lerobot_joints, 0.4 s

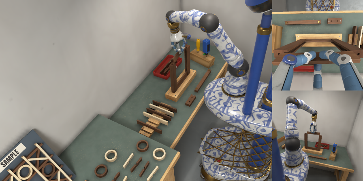R joints -35 26 -55 97 17 78 -84, 459 -59 328, -18 -2 -98, 50 86 -11, 12, tips 0 -13 146, 11 6 146, -14 8 147. Torso joints 536. Base. Camera -239 1208 1395, 49 -53 -69, -82 -55 -15
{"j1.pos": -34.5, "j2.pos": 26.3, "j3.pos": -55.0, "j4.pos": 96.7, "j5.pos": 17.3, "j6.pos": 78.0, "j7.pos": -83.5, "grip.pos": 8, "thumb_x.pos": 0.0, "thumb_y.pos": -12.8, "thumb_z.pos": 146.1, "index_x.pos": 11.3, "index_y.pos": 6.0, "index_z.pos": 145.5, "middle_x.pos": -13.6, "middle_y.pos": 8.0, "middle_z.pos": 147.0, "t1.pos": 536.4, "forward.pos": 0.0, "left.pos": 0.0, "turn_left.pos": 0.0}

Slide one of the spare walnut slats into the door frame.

{"j1.pos": -33.9, "j2.pos": 27.2, "j3.pos": -54.3, "j4.pos": 96.3, "j5.pos": 17.9, "j6.pos": 77.6, "j7.pos": -83.5, "grip.pos": 0, "thumb_x.pos": 0.0, "thumb_y.pos": -11.4, "thumb_z.pos": 144.7, "index_x.pos": 9.7, "index_y.pos": 7.8, "index_z.pos": 145.3, "middle_x.pos": -6.9, "middle_y.pos": 3.7, "middle_z.pos": 143.9, "t1.pos": 536.5, "forward.pos": 0.1, "left.pos": 0.1, "turn_left.pos": 0.0}
